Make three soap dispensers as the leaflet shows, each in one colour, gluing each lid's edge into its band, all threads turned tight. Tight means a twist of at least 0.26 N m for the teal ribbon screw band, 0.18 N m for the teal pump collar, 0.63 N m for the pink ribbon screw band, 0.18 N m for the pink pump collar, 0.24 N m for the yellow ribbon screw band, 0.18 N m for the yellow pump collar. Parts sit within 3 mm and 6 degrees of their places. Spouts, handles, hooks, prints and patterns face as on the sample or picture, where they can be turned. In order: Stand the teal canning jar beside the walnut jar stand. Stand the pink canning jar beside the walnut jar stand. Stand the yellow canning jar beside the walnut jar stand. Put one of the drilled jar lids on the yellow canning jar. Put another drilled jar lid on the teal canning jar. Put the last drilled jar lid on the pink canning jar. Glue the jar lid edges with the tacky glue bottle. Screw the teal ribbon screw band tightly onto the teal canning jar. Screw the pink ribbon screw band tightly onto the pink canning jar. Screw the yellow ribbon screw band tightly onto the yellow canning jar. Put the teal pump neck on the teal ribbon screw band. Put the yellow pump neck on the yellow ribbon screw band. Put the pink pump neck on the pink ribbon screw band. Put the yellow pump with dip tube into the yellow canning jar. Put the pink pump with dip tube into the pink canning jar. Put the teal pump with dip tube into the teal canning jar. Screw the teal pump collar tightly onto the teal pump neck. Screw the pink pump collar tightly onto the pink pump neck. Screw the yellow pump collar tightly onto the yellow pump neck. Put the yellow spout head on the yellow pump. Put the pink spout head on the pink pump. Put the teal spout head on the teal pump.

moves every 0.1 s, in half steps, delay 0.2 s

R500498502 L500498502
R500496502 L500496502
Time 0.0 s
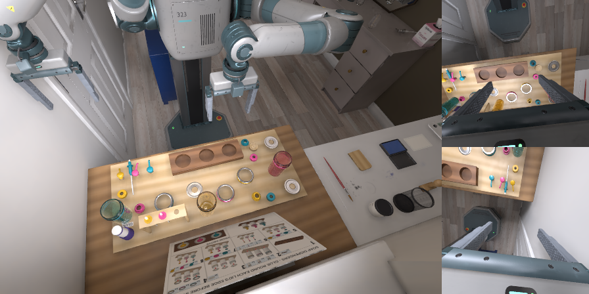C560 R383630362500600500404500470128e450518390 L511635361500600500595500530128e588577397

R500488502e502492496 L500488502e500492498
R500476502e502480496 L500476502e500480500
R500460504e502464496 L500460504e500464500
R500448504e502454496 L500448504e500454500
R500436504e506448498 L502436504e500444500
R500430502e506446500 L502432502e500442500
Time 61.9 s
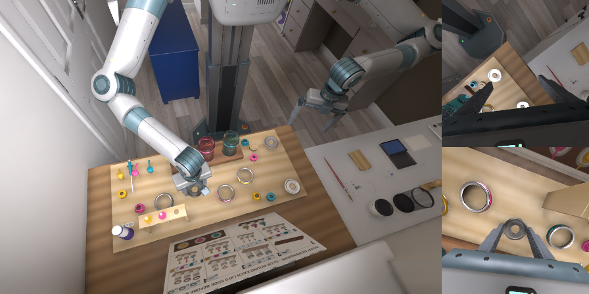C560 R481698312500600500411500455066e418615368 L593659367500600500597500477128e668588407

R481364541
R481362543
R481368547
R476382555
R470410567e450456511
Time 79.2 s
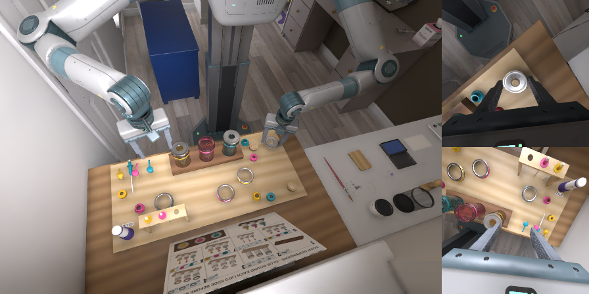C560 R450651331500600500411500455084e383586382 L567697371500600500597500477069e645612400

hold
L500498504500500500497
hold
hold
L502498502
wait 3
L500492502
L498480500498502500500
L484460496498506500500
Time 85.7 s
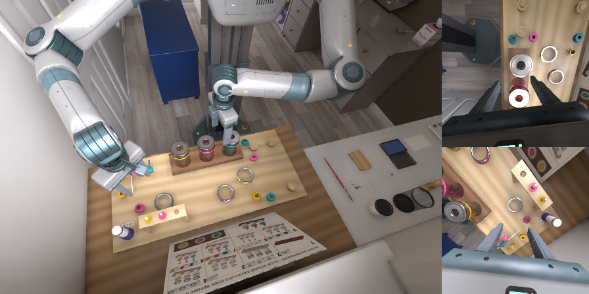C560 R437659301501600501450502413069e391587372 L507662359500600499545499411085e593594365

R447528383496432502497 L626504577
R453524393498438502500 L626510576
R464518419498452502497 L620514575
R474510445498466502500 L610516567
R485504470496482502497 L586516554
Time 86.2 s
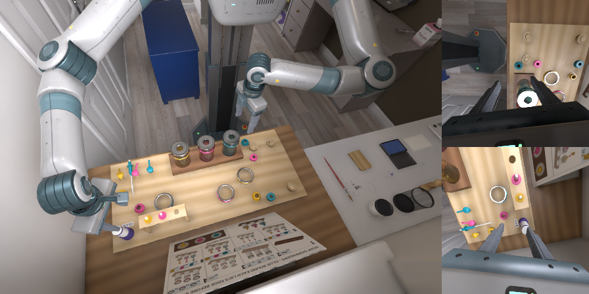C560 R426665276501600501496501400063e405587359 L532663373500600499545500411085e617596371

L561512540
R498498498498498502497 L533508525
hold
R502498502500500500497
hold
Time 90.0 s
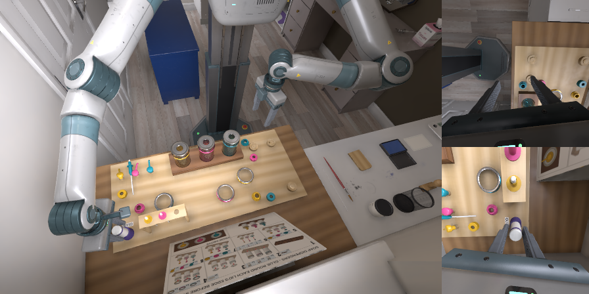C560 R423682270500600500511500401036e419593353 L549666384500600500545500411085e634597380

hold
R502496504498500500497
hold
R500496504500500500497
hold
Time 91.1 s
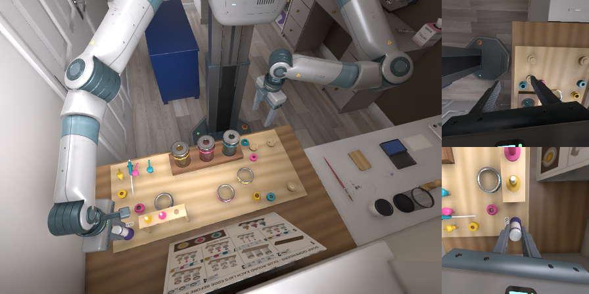C560 R423682270500600501511501401029e419593352 L549666384500600500545500411085e634597380

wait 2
R502488504
R502476504
R502452506498498500500
R504428508498496500500
R515416524500486500500e452470515
R529420549500472500500e435472530
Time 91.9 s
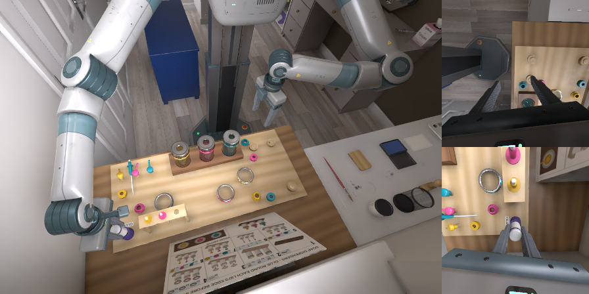C560 R423678270500600500512500401029e417592353 L549666384500600500545500411085e634597380

R548432579500454500500
R561444604500440500500
R569448618502430500500
R573450624502426500500
R576450626502424500500
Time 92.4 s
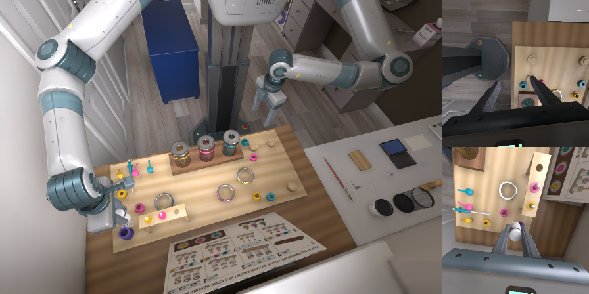C560 R430664281500600499536499407029e403587361 L549666384500600500545500411085e634597380

R576452628502424500500
R576452628504424498500
R576452628504424498500
R576450626502422498500
R576452626502422500500
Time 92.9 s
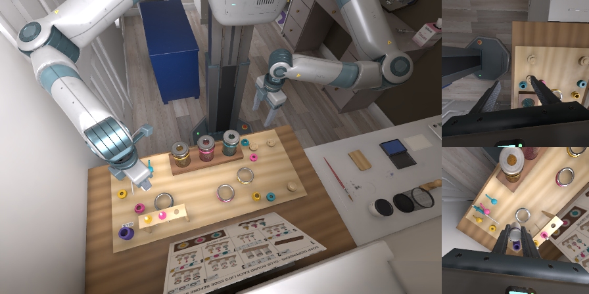C560 R445655305499600499577500437029e391583370 L549666384500600500545500411085e634597380

R576452626502424500500
R575452624502424500500
R569456616502430500500
R561462602502438500500
R548476577502452500500
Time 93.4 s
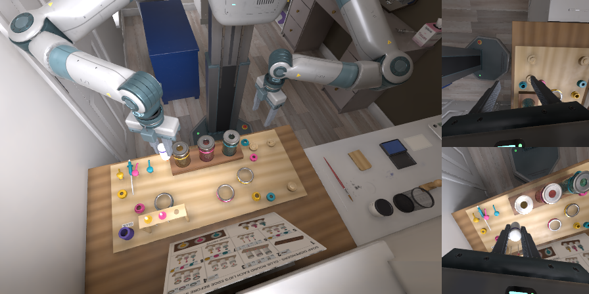C560 R459645330500600499599500484029e386580374 L549666384500600500545500411085e634597380

R531496551502468500500
R519510527
hold
R504506506502498498500
R502500504
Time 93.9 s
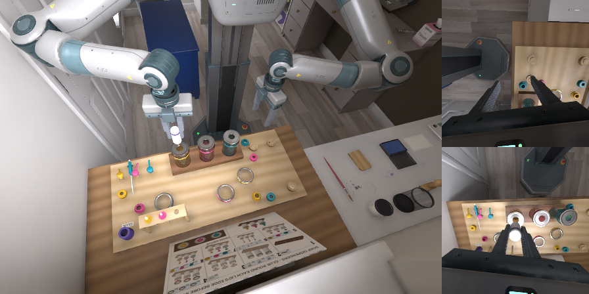C560 R467643342500600499599501511029e388580372 L549666384500600500545500411085e634597380

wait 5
R502498502
hold
R502498502
hold
hold
R510502492
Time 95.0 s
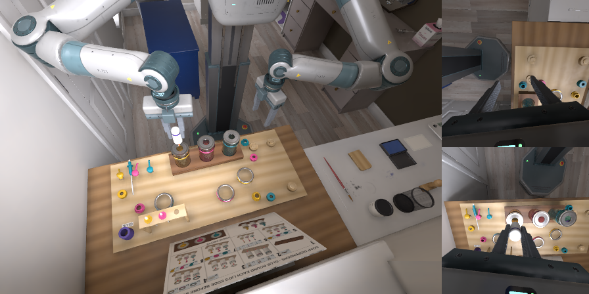C560 R467644342500600500599499511029e388581373 L549666384500600500545500411085e634597380

R520506483
R529514475
R535520477
R532522491
R526520509
R519514523
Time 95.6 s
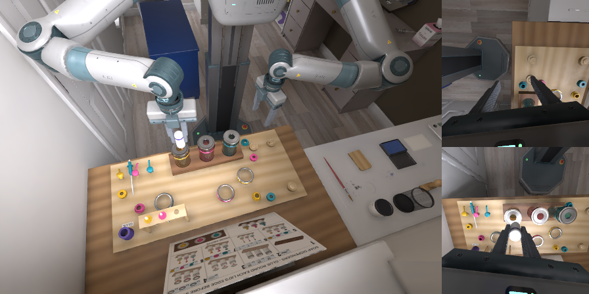C560 R470646338500600500599500511029e391583370 L549666384500600500545500411085e634597380

R513506532
R507500534
R503498534
R497498532
R493498532
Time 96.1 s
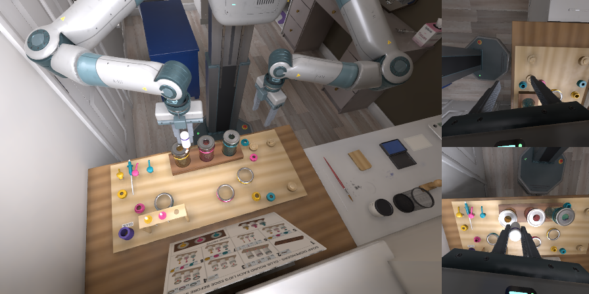C560 R474649342500600500599500511029e393586369 L549666384500600500545500411085e634597380

R487498530
R485498528
R479498525
R477496521
R474496515
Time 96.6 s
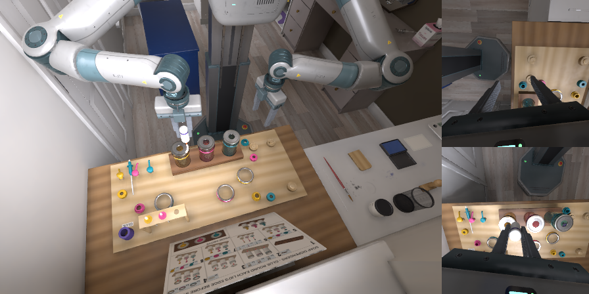C560 R472649347501600500599499511029e391585372 L549666384500600500545500411085e634597380

R472498511
R472498507
R470498501
R470496495
R472498491
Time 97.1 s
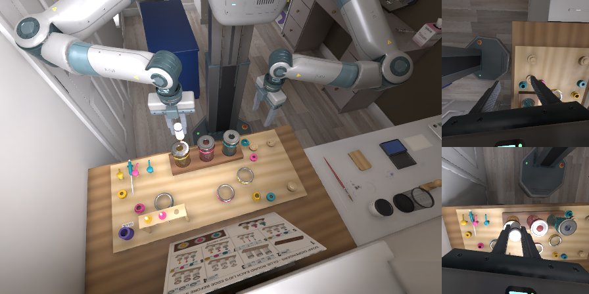C560 R467649350501600500599499511029e386583376 L549666384500600500545500411085e634597380

R476498485
R480498483
R483498478
R487496476
R491496472
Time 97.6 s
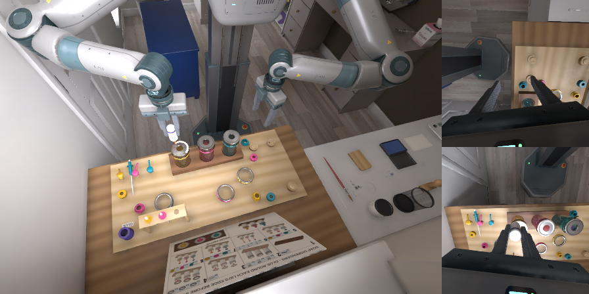C560 R461649347501600500599499511029e382580379 L549666384500600500545500411085e634597380

R497496470
R503498470
R507498472
R513498474
R517498476498500502500
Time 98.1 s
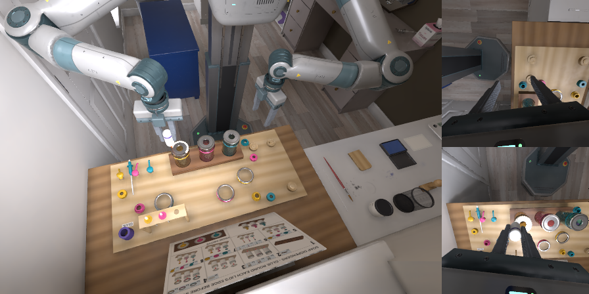C560 R459649342501600500599499511029e383579379 L549666384500600500545500411085e634597380

R521496479
R523496481
R528496485e523506473
R532498491
R532498497
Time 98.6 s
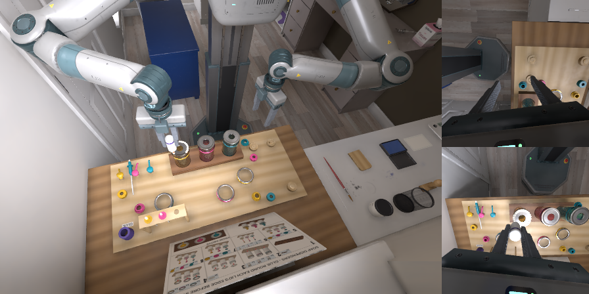C560 R462649336500600500599500511029e386581375 L549666384500600500545500411085e634597380

R534498501
R532496507
R530496511
R528498517
R527498521
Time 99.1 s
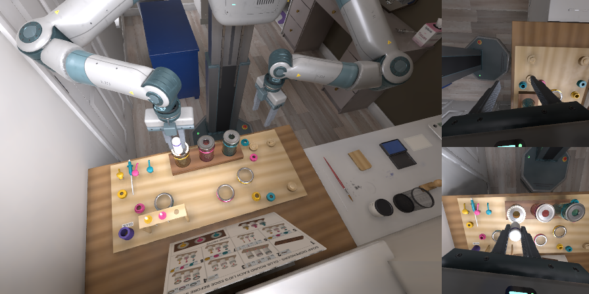C560 R468649335500600500599500511029e391583370 L549666384500600500545500411085e634597380

R525494527
R521486531
R515478528
R509472522
R504478514
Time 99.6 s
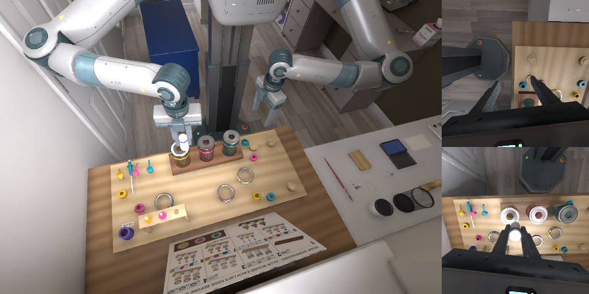C560 R473648339500600500599500511029e394585368 L549666384500600500545500411085e634597380

R502486508
R502492504502500500500
hold
hold
hold
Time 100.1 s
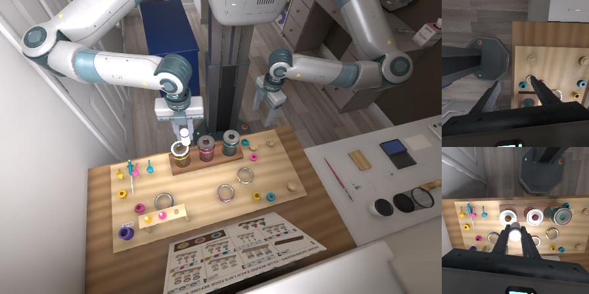C560 R474645341500600500599500511029e394584367 L549666384500600500545500411085e634597380

R514498510
R528500517
R549502527
R563506532
R559512526
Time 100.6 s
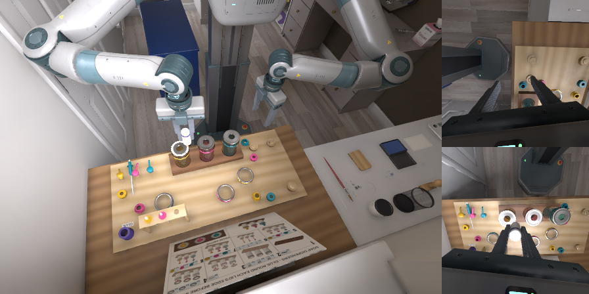C560 R475645342500600501599500511029e395584367 L549666384500600500545500411085e634597380

R544520515
R532518499
R528514487
R530506483
R532500485
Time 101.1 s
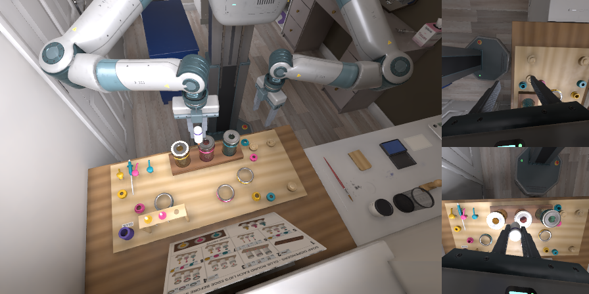C560 R485648346500600501599500511029e403590362 L549666384500600500545500411085e634597380

R532498491
R534496497
R532498503498500500500
R532498509
R530498515
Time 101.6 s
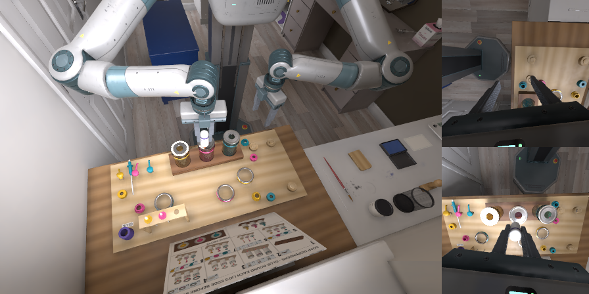C560 R491649343500600501599500511029e409592358 L549666384500600500545500411085e633597380

R529498519
R527498525
R521498527
R517498532
R511496532
